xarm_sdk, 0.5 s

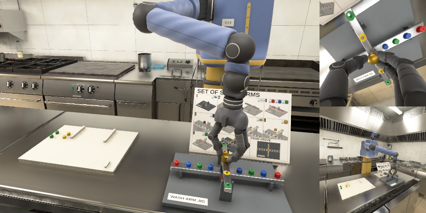R 858 -84 130, 0 0 -100, 54 84 0, 22, tips 0 -24 176, 15 20 178, -15 21 178. Base. Camera 1562 -194 565, -92 -17 -36, -18 98 0
arm.set_servo_cartesian([857.9, -84.4, 130.2, -179.8, 0.1, 147.0])
arm.set_gripper_position(120)
arm.move_thumb(0.0, -23.6, 176.2)
arm.move_index(15.2, 19.7, 177.7)
arm.move_middle(-15.2, 21.2, 177.9)
base.move(0.0, 0.0, 0.0)

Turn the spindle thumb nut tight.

arm.set_servo_cartesian([857.5, -83.2, 129.4, -179.6, 0.0, 89.5])
arm.set_gripper_position(37)
arm.move_thumb(0.0, -15.0, 173.4)
arm.move_index(15.2, 14.8, 176.4)
arm.move_middle(-15.2, 13.7, 175.6)
